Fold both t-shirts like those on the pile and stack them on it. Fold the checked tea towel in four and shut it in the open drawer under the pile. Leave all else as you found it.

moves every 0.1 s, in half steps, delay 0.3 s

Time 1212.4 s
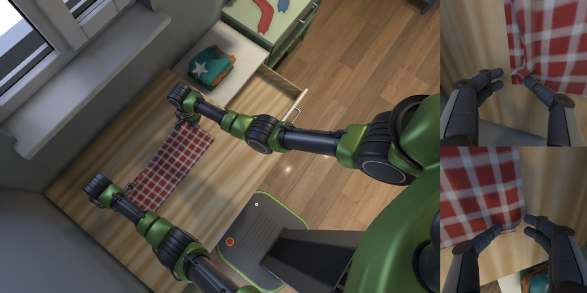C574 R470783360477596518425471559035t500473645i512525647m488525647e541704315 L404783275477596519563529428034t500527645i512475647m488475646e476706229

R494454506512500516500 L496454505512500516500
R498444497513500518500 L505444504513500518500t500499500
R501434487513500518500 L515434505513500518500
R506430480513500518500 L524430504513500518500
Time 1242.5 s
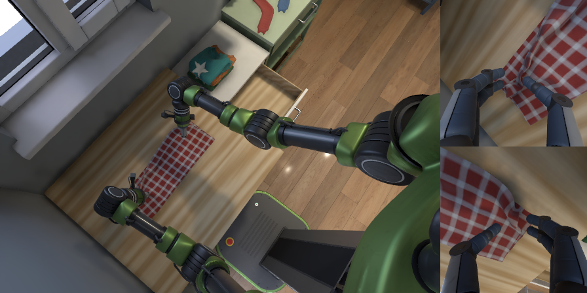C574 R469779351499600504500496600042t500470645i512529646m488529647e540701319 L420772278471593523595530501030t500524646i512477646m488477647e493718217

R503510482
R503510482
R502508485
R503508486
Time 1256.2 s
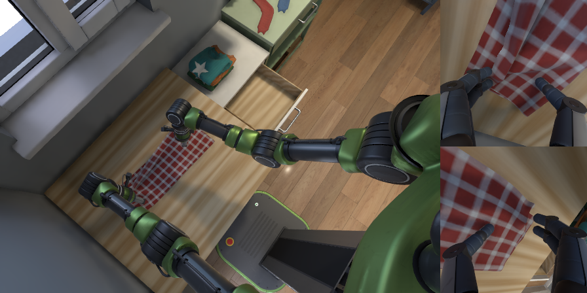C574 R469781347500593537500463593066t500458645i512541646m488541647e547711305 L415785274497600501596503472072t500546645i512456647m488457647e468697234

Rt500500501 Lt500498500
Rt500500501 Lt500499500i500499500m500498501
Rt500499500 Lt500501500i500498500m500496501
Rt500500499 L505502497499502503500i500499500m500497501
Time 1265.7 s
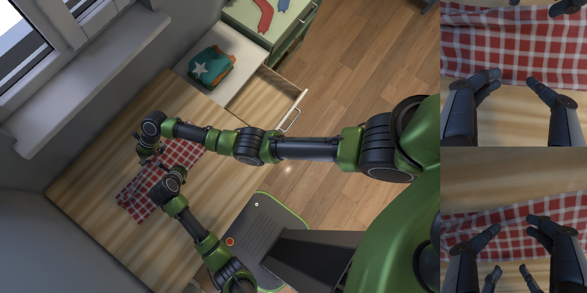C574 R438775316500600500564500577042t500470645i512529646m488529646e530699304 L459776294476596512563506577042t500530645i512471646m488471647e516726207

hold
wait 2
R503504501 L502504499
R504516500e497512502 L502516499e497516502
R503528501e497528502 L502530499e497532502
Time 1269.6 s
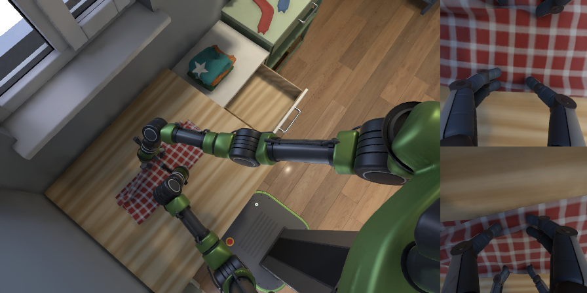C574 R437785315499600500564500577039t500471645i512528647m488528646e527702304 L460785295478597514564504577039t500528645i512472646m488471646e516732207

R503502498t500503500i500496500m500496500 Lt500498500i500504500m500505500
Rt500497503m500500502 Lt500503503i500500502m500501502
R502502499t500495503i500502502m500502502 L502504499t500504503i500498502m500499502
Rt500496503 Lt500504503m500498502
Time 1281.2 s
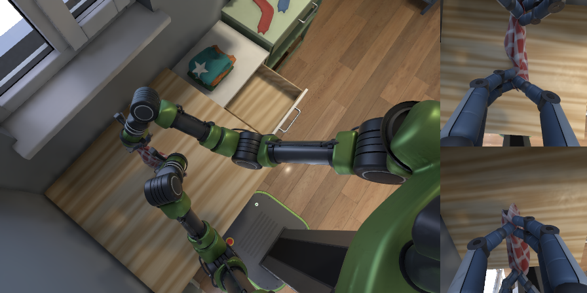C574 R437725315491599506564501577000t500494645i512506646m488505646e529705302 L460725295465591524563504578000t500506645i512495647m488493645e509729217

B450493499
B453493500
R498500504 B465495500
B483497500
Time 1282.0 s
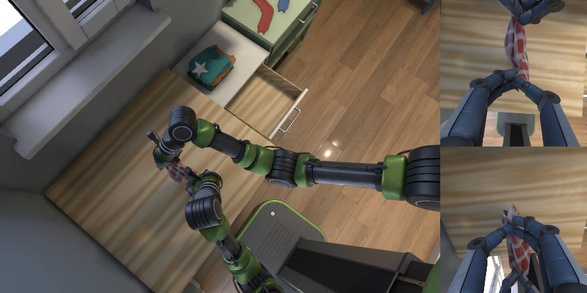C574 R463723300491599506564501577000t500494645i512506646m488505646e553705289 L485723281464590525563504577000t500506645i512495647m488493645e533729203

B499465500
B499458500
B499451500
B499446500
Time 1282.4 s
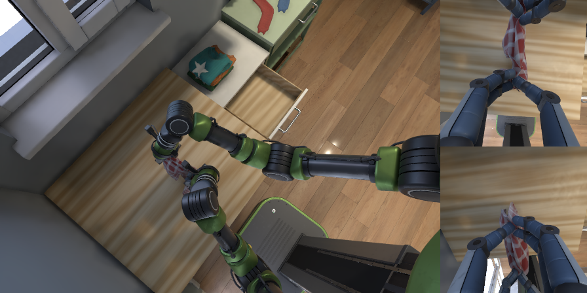C574 R463725307492600506564500577000t500494645i512506646m488505646e556705294 L485725287466591524563503578000t500506645i512495647m488493645e536729209

B500441500
B501437500
B501433500
B500430499
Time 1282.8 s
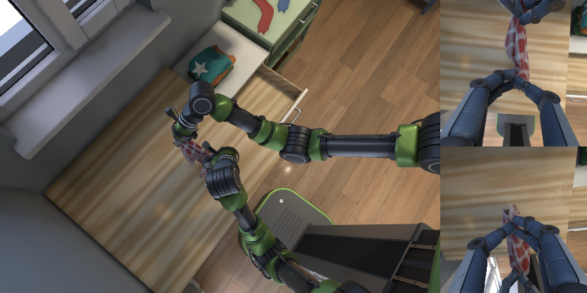C574 R477725322492599506564501577000t500494645i512506646m488505646e569705310 L499725303465591524563504577000t500506645i512495647m488493645e549729224

B499428499
B499428500
B500429500
B500430500
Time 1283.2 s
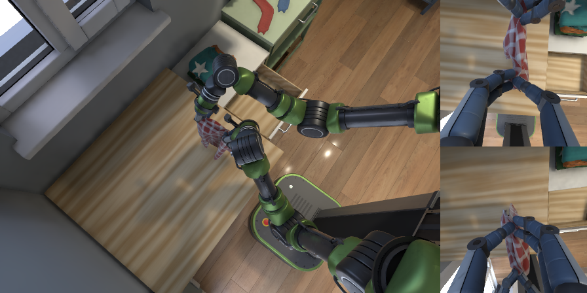C574 R494725345492599506564501577000t500494645i512506646m488505646e586705332 L517725325465591524563503577000t500506645i512495647m488493645e566729246

B500432500
B500436500
B500440500
B500445500
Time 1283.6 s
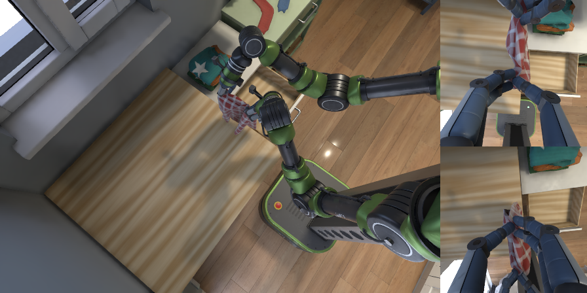C574 R514725369491599506564501577000t500494645i512506646m488505646e605705356 L536725349465591524563504577000t500506645i512495647m488493645e585729270

B500451500
B500458500
B500466500
B500473500
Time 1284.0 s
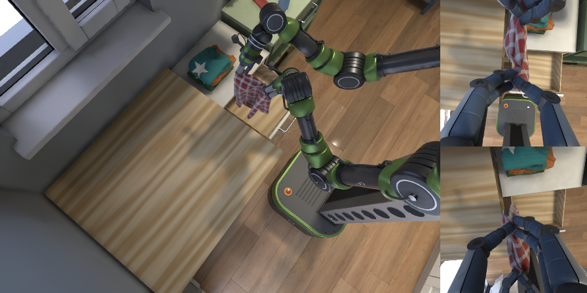C574 R530725390491599506564501577000t500494645i512506646m488505646e622705376 L552725370465591524563504577000t500506645i512495647m488493645e601729291

B500481500
B500489500
hold
hold
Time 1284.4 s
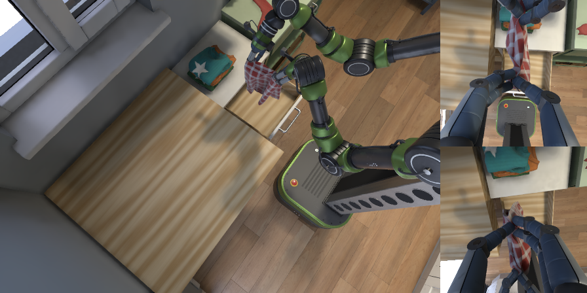C574 R539725401491599506564501577000t500494645i512506646m488505646e631705388 L561725382465591524563504577000t500506645i512495647m488493645e611729303

hold
hold
hold
hold
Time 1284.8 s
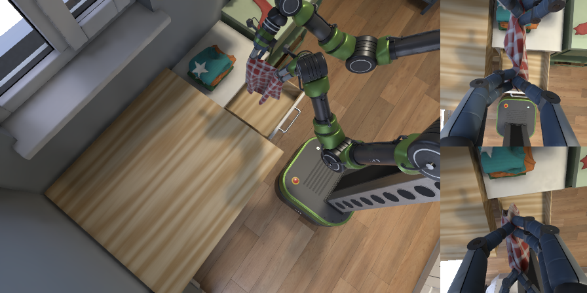C574 R541725404491599506564501577000t500494645i512506646m488505646e633705391 L563725384465591524563504577000t500506645i512495647m488493645e613729305

hold
hold
hold
hold
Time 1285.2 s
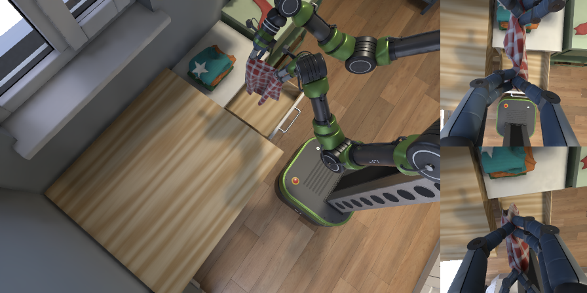C574 R541725403491599506564501577000t500494645i512506646m488505646e633705391 L563725384465591524563504577000t500506645i512495647m488493645e613729305

hold
hold
hold
hold
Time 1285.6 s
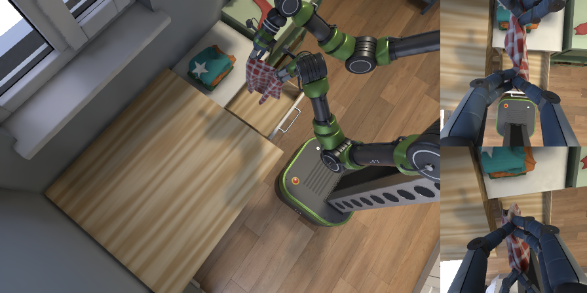C574 R541725403492599506564501577000t500494645i512506646m488505646e633705391 L563725384465591524563504577000t500506645i512495647m488493645e613729305

hold
hold
hold
hold
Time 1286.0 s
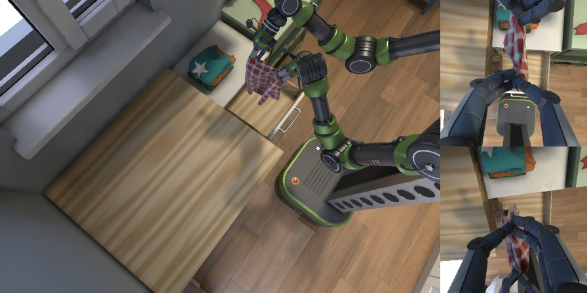C574 R541725403491599506564501577000t500494645i512506646m488505646e633705391 L563725384465591524563504577000t500506645i512495647m488493645e613729305

R502500499 L502502499
R502512499e498512501 L502512499e498512501
R502528499e498528501 L502528499e498530501
R502548499e500544500 L503546498e500546500
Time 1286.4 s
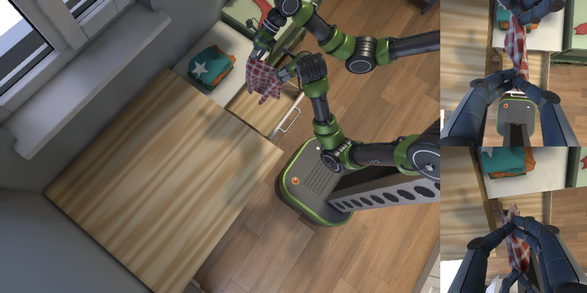C574 R541725403491599506564501577000t500494645i512506646m488505646e633705391 L563725384465591524563504577000t500506645i512495647m488493645e613729305

R503560501e501552502 L502558499e502552496
R503560501e501552502 L503558501e502552496
R503552501e500550500 L503554501e500550500
R502546499e498548501 L504548500e498550501
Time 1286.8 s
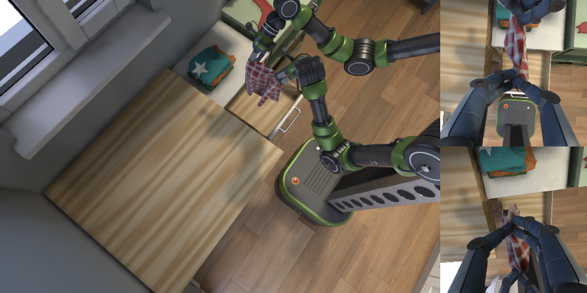C574 R541729403491599506564501577000t500494645i512506646m488505646e633709391 L563729384465591524563504577000t500506645i512495647m488493645e613733305

R502546499e497548502 L503546498e497550502
R502538499e494546501 L503538498e494548506
R502524499e494532501 L502524499e494536509
hold
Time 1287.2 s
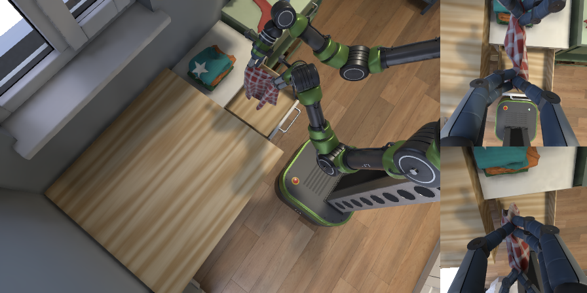C574 R541738404491599506564501577000t500494645i512506646m488505646e633718391 L563738384465591524563504577000t500506645i512495647m488493645e613743304

hold
hold
hold
hold
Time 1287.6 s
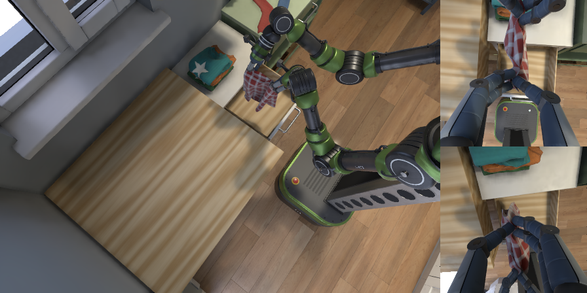C574 R541745403492599506564501577000t500494645i512506646m488505646e633725391 L563745384465591524563504577000t500506645i512495647m488493645e613749305

hold
hold
hold
hold
R502504496 L505504497
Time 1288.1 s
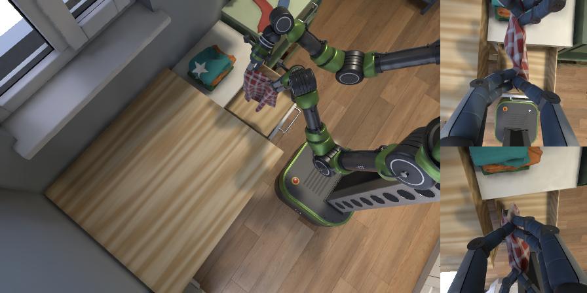C574 R541745403492599506564501577000t500494645i512506646m488505646e633725391 L563745384465591524563504577000t500506645i512495647m488493645e613749305

R505512492 L506512494
R507520489 L508518490
R506524487500498500500 L508524486500498500500
R505528485 L508528483
R504532483 L507532484
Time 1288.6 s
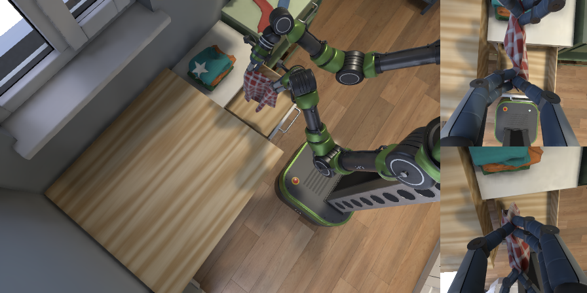C574 R541745403492599506564501577000t500494645i512506646m488505646e633725390 L564746384465591524563504577000t500506645i512495647m488493645e613750304

R503536482500498500500 L507534484500498500500
R500536481 L504536483
R497536480 L501538483
R496538482 L497538483500498500500
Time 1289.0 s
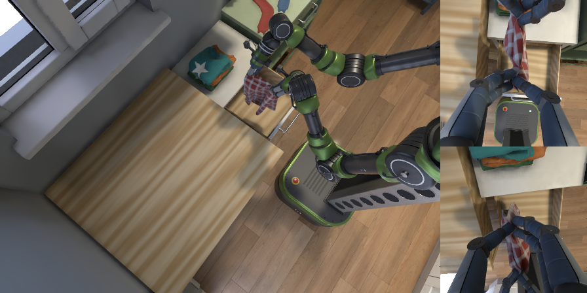C574 R542750400492599506563501577000t500494645i512506646m488505646e635727389 L564750381465591524563504578000t500506645i512495647m488493645e616751300

R494540483501498502500 L494538483
R491538482 L494536483
R491536482 L494536483
R491532482 L494534483500498500500
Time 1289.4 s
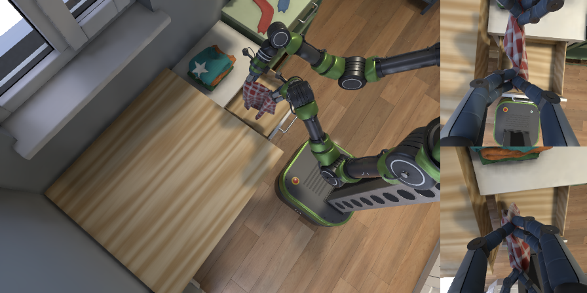C574 R541757397492599506563501578000t500494645i512506646m488505646e636729387 L564757379465591524562504579000t500506645i512495647m488493645e620752295

R492530484500498500500 L492530484
R492528484 L494528483
R493522485 L493522485
R494518490 L495518489
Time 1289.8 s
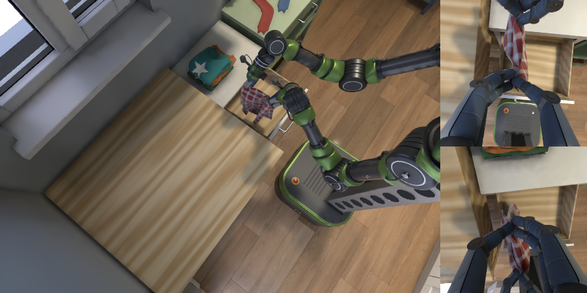C574 R540763394491599506562501578000t500494645i512506646m488505646e637730385 L563763376465591523561503579000t500506645i512494647m488493645e623753292

R496510493 L497510492
hold
R502500499
hold
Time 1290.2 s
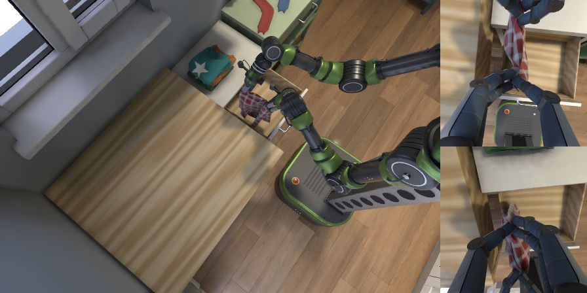C574 R538768392492599506562501579000t500494645i512506646m488505646e636730384 L561768373465591523561503579000t500506645i512495647m488493645e624753289

L504498500
hold
hold
hold
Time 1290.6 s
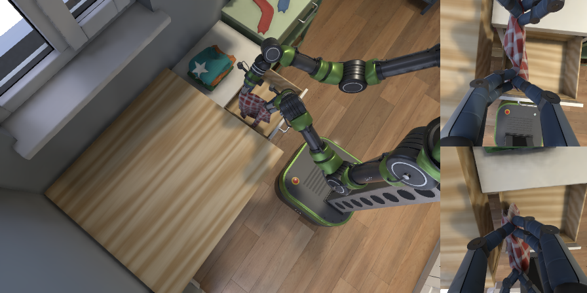C574 R538769391492599506561501579000t500494645i512506646m488505646e636730384 L561769373465591523561503579000t500506645i512495647m488493645e625753289

hold
hold
hold
R495498492 L495500492
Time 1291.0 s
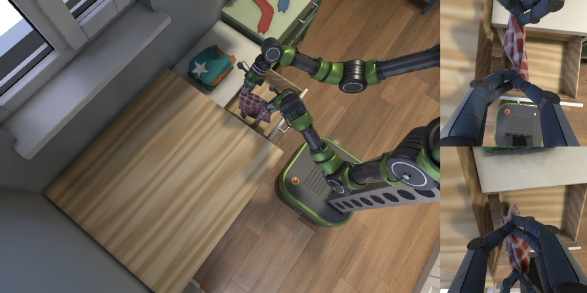C574 R538769391492599506561501579000t500494645i512506646m488505646e637730384 L561769373465591523561503579000t500506645i512494647m488493645e625753289

R487500482 L489500483
R482502476 L483502477
R482504476 L482504476
R485504479 L483506477
R485504483 L487506480
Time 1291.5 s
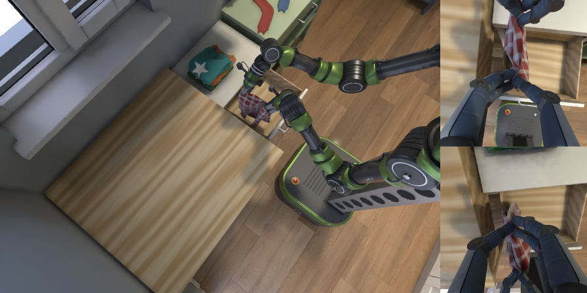C574 R537769390491599506562501579000t500494645i512506646m488505646e636729384 L560769372465591523561503579000t500506645i512495647m488493645e625753289

R488506484 L490508485
R492510486 L493510488
R495512492 L496512493
R498512497 L500512496
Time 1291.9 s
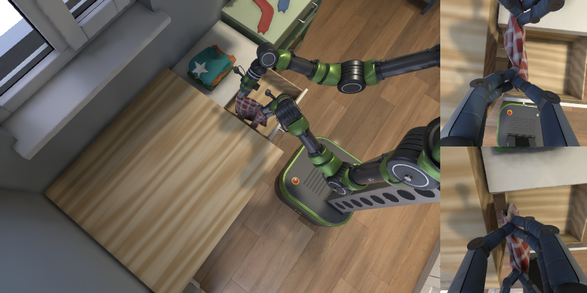C574 R533770386492599506562500579000t500494645i512506646m488505646e633727382 L556770368465591523561503579000t500506645i512495647m488493645e625753288

R502514503 L504516502
R507518507 L509520506
R512524511 L512522511
R514524515 L515524512501500502500
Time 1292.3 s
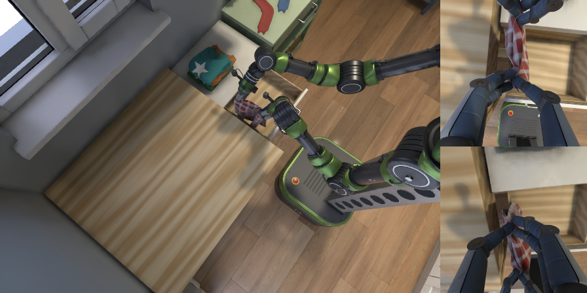C574 R532772384492599506562500579000t500494645i512506646m488505646e632726381 L555773366465591523561503579000t500506645i512495647m488493645e625753287

R515522517 L517522515
R516518518 L517518515
R516514518 L516514518
R517514520 L517512520
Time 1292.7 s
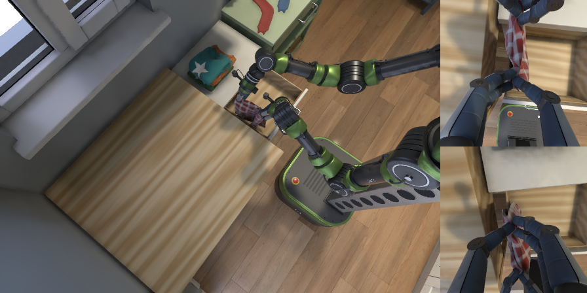C574 R533776386492599506562501579000t500494645i512506646m488505646e634728382 L556777368465591523561503579000t500506645i512495647m488493645e627753287

R518512522 L518510522
R519512523 L519510523
R519510523 L522510524
R519510523 L522510524
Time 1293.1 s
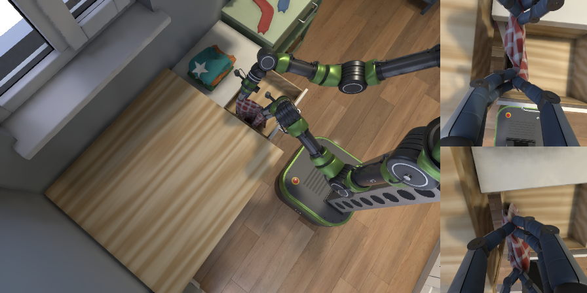C574 R535780389491599506562501579000t500494645i512506646m488505646e636729383 L559780371464590523561503579000t500506645i512495647m488493645e627753286

R519510523 L521510522500500500500
R519512523 L518510522
R518512522 L518512522
R518512522 L518512522
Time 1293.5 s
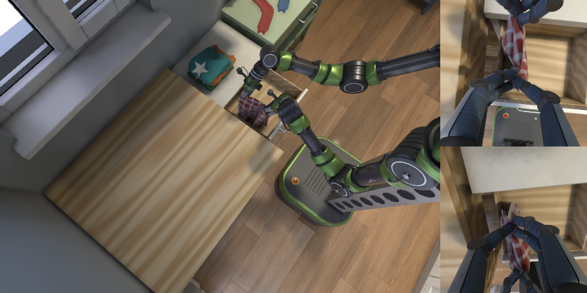C574 R539782393491599506561501579000t500494645i512506646m488505646e639731385 L562782375464590523561504579000t500506645i512495647m488493645e627753286

R518514522 L520514521
R518514522 L519512519
R517514520 L519514519
R514514519 L517514520
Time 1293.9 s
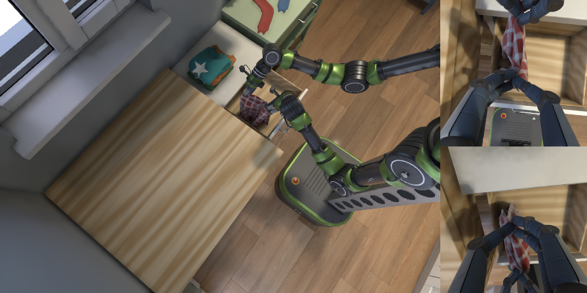C574 R542784397491599506561501579000t500494645i512506646m488505646e641733386 L565784379464590523560504580000t500506645i512495647m488493645e627753287

R514514519 L516514518
R516514518 L516514518
R516514518 L517514515
R515514517 L517514515
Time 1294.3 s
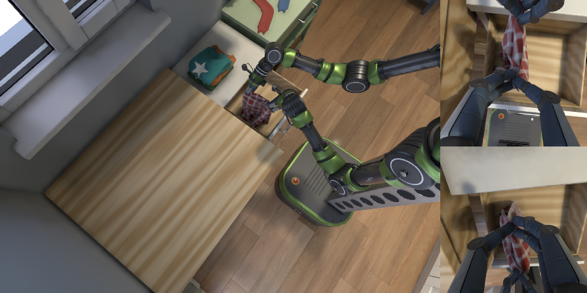C574 R544787401491599506561501579000t500494645i512506646m488505646e643734387 L568787383464590523560504580000t500506645i512495647m488493645e627753287

R515514517 L515512517
R515514517 L515514517
R513514518 L514514515
R512514516 L514514515
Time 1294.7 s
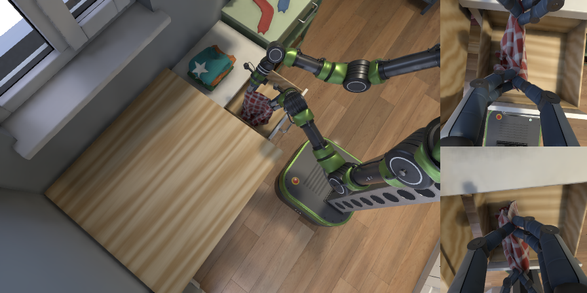C574 R547790404491599506561501579000t500494645i512506646m488505646e645735388 L570790386464590523560504580000t500506645i512495647m488493645e627753288

R513512513 L513512513
R513512513 L513512513
R513512513 L513512513
R510512512 L512510511
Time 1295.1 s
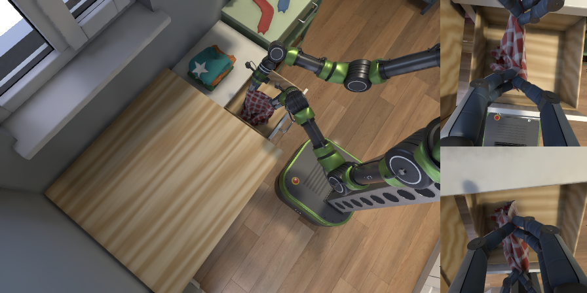C574 R549792407491599506562501579000t500494645i512506646m488505646e647736389 L572792389464590523560504580000t500506645i512495647m488493645e626753288

L507506507
L504502502
hold
R502498499
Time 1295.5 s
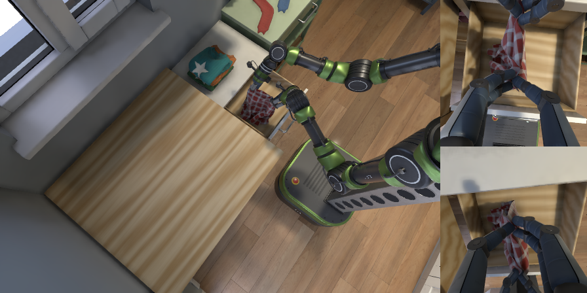C574 R551795409492599506562501579000t500494645i512506646m488505646e648737390 L574795391464590523560504580000t500506645i512495647m488493645e626753289

hold
hold
hold
hold
